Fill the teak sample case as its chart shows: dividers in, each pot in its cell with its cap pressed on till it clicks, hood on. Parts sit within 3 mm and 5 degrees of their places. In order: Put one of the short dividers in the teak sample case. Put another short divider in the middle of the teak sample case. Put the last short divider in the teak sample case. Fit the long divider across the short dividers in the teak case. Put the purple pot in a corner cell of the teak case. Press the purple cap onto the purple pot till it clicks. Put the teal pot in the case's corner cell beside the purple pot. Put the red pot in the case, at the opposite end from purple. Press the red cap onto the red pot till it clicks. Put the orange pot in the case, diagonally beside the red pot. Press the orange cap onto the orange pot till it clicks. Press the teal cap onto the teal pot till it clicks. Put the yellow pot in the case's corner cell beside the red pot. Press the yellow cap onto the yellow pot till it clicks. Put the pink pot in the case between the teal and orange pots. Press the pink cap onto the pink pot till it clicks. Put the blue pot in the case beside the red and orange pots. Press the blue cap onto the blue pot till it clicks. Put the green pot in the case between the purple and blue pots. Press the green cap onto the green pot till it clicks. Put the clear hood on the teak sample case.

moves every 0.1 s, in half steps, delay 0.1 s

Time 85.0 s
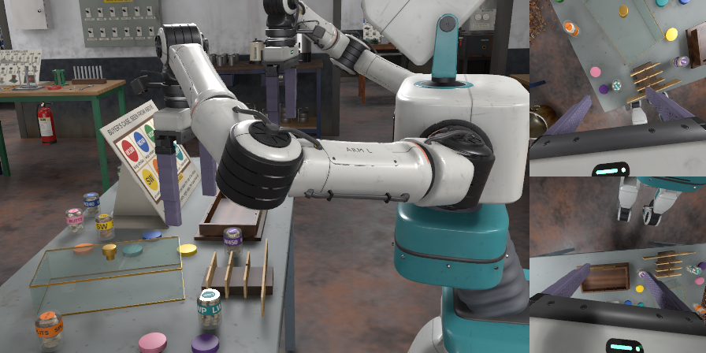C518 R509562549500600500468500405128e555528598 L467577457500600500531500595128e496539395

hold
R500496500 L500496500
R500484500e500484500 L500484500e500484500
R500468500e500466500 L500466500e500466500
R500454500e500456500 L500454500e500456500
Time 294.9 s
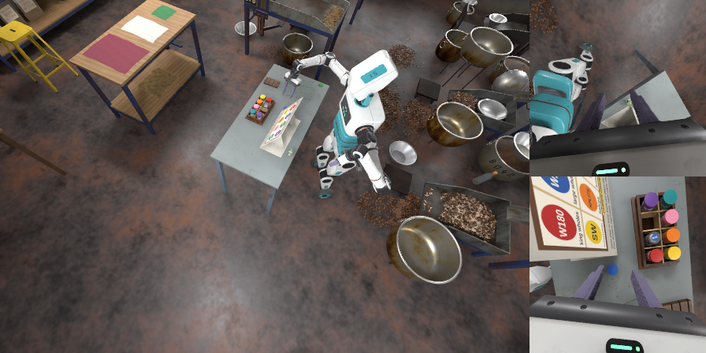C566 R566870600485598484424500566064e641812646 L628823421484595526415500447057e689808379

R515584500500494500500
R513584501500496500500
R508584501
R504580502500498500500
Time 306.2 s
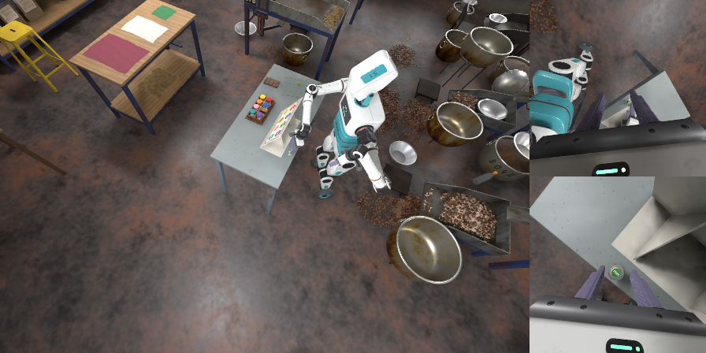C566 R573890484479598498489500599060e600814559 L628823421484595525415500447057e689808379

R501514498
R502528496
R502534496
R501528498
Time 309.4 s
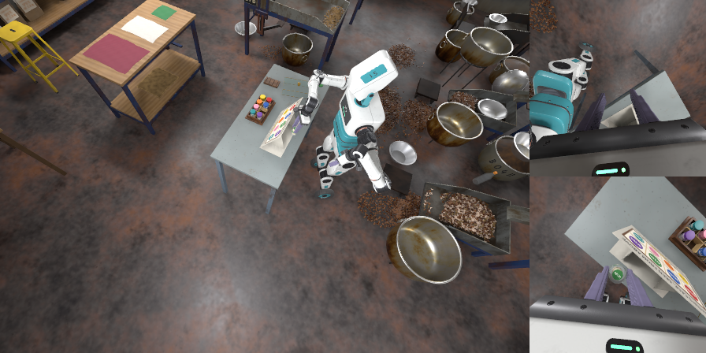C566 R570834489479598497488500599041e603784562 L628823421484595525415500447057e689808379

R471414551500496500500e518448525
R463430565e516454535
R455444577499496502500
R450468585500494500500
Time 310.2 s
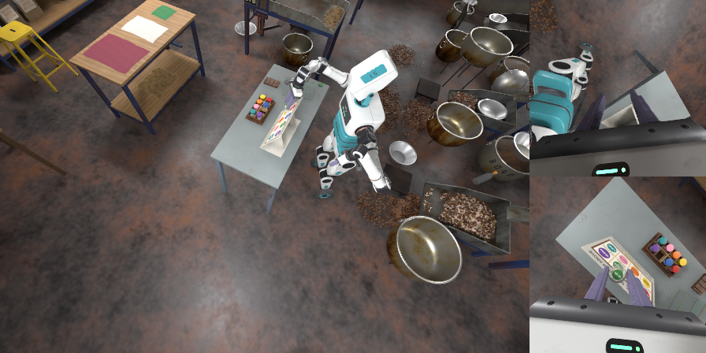C566 R551808521478598495481500598041e606773579 L628823421484595525415500447057e689808379

R447502593502494501500
R447500593502494501500
R447500591499494502500
R447502593499496502500
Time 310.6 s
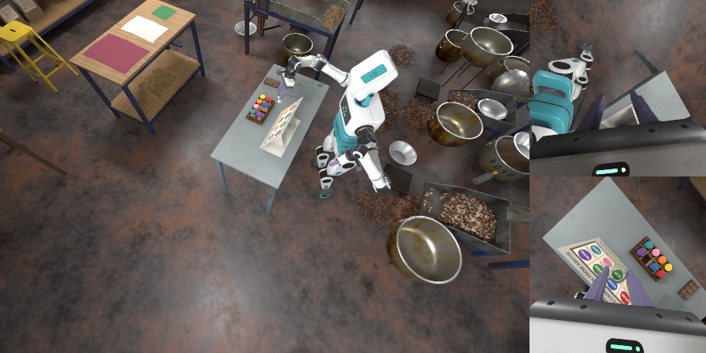C566 R540808541479598494476500597041e606776588 L628823421484595525415500447057e689808379

R447506593502496501500
R449520587502494501500
R451538582502494501500
R456560571501496503500
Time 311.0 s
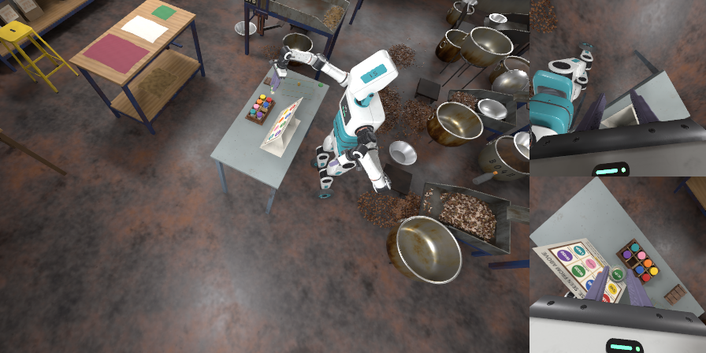C566 R529810561479598493472501596041e606777591 L628823421484595525415500447057e689808379

R464576561501496503500
R472582547
R479582535500498500500
R486582524500498500500
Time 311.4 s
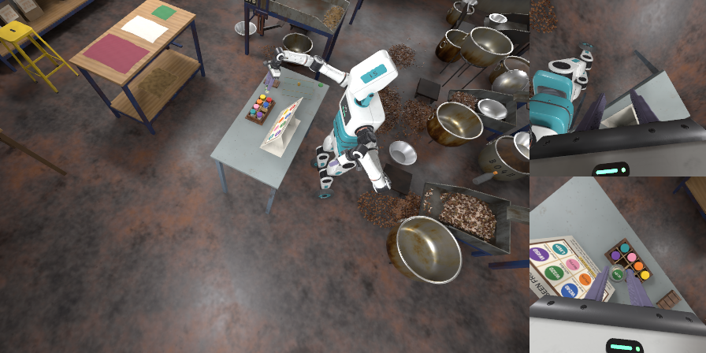C566 R521823574479597493469500595041e604785596 L628823421484595525415500447057e689808379

R488582519
R489584517
R492586514
R494586510
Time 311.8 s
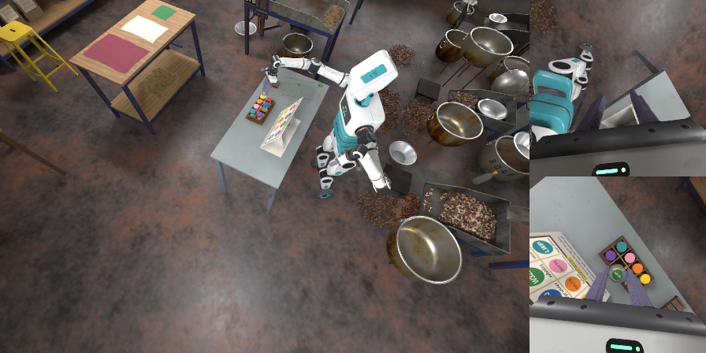C566 R518844579479598493468500595041e603795601 L628823421484595525415500447057e689808379

R495586507500498500500
R498586506
R498586504
R498584504
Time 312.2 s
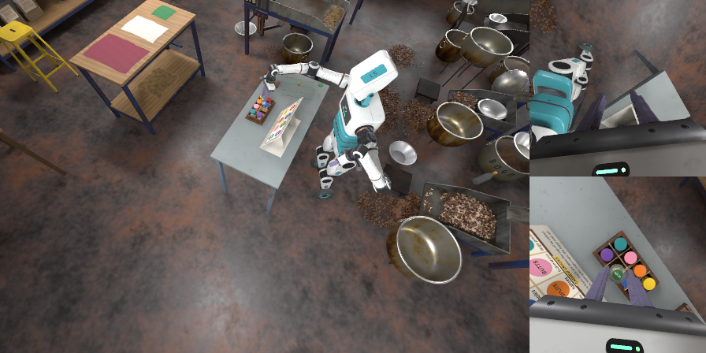C566 R517861581479598493467500595041e603804604 L628823421484595525415500447057e689808379

R499580502
R500562500
R498542499
R500522500
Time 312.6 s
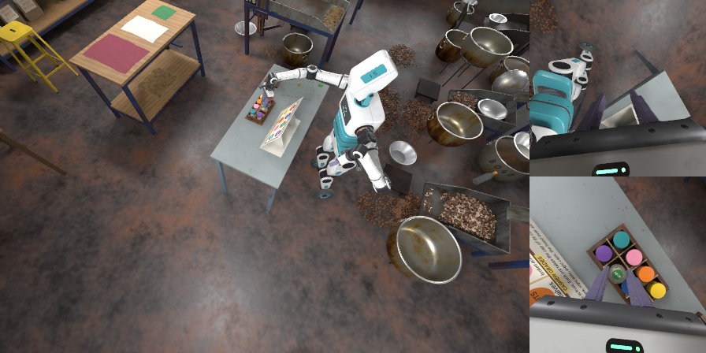C566 R517879582479598493467500594041e604812605 L628823421484595525415500447057e689808379

hold
R500500500
hold
hold
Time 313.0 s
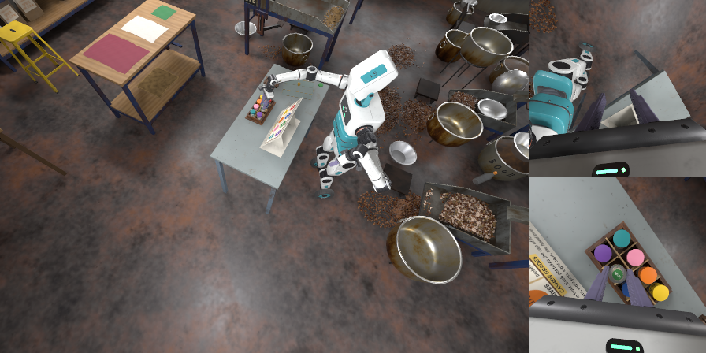C566 R517883582479598493467500594041e604814605 L628823421484595525415500447057e689808379

R500514500
R500532500
R500544500
R501544498
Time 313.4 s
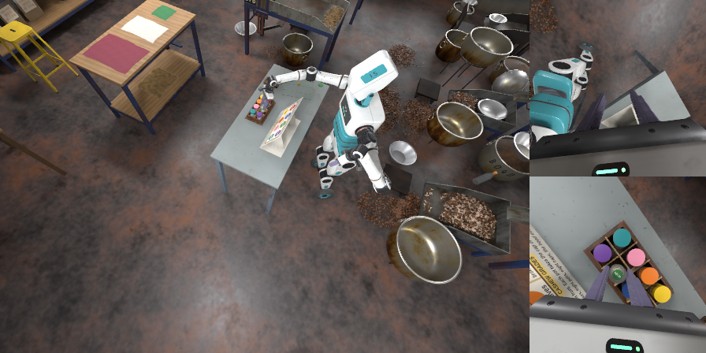C566 R517887582479598493467500594041e603815604 L628823421484595525415500447057e689808379

R500536500
R500524500499500502514
R500510500499500502512
R500502500500500500500
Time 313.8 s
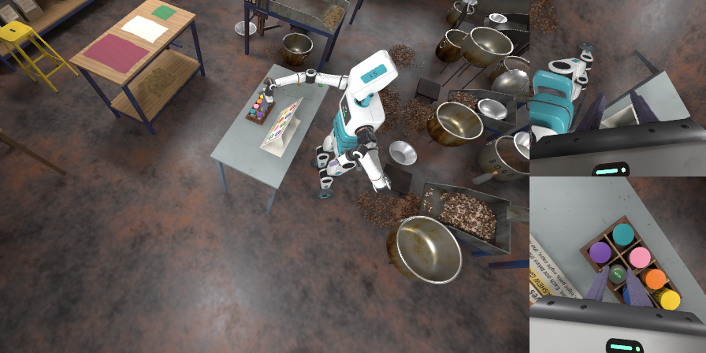C566 R516894582479597492467500594041e604819603 L628823421484595525415500447057e689808379

hold
hold
hold
hold
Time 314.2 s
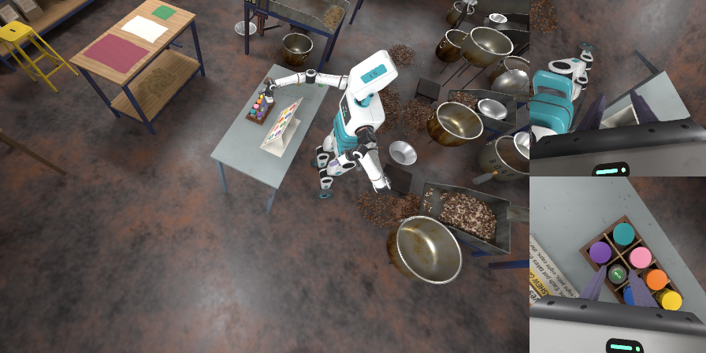C566 R517895582479597492467500594053e604819603 L628823421484595525415500447057e689808379

hold
R499480502
R503458503
R522444515500496500500
R544442529500492500511
